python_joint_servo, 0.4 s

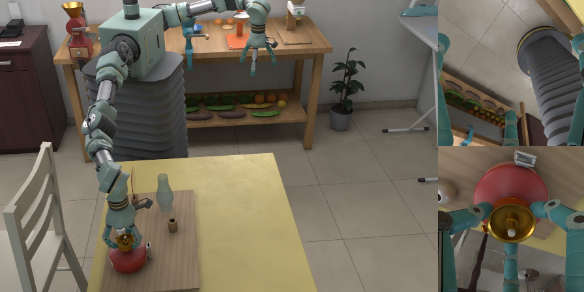R joints 27 69 1 36 -160 110 172, 293 -786 100, 1 0 -100, 22 -98 1, 50, tips 0 -32 145, 29 17 145, -29 17 145. L joints 105 20 -92 83 -115 116 -66, 536 84 336, 0 0 -100, 0 -100 0, 142, tips 0 82 147, 71 -41 147, -71 -41 147. Torso joints 428. Base. Camera 822 -1618 1107, -21 79 -57, 97 25 -1
right.servo_j([0.468, 1.204, 0.023, 0.629, -2.793, 1.923, 3.006])
right.gripper.move(0.050)
right.move_thumb(0.000, -0.032, 0.145)
right.move_index(0.029, 0.017, 0.145)
right.move_middle(-0.029, 0.017, 0.145)
left.servo_j([1.836, 0.357, -1.610, 1.449, -2.011, 2.032, -1.153])
left.gripper.move(0.142)
left.move_thumb(0.000, 0.082, 0.147)
left.move_index(0.071, -0.041, 0.147)
left.move_middle(-0.071, -0.041, 0.147)
torso.move(0.428)
base.move(0.000, 0.000, 0.000)

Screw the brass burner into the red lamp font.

right.servo_j([0.464, 1.184, 0.069, 0.621, -2.839, 1.926, 3.017])
right.gripper.move(0.036)
right.move_thumb(0.000, -0.010, 0.136)
right.move_index(-0.003, 0.002, 0.129)
right.move_middle(0.003, 0.002, 0.130)
left.servo_j([1.836, 0.354, -1.610, 1.446, -2.011, 2.032, -1.153])
